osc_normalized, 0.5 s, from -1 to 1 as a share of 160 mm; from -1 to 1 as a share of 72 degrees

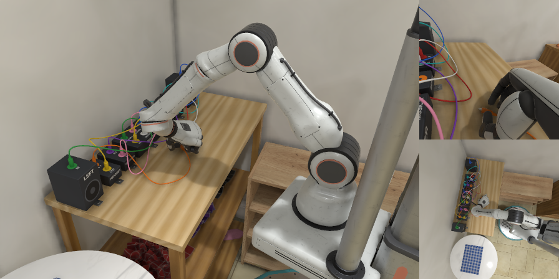R 646 -58 851, 36 -21 -91, -45 -89 2, 6, tips 24 47 155, 25 86 156, 9 62 105, -14 57 94, -30 56 84. Base. Camera -112 773 1620, 50 -67 -55, -80 -60 1

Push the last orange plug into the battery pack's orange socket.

[-0.004, 0.000, -0.083, 0.003, -0.002, -0.002, 0.91, 0.000, 0.000, 0.000, 0.000, 0.000, 0.000, 0.000, 0.000, 0.000, 0.000, 0.000, 0.000, 0.000, 0.000, 0.000, 0.000, 0.000, 0.000]
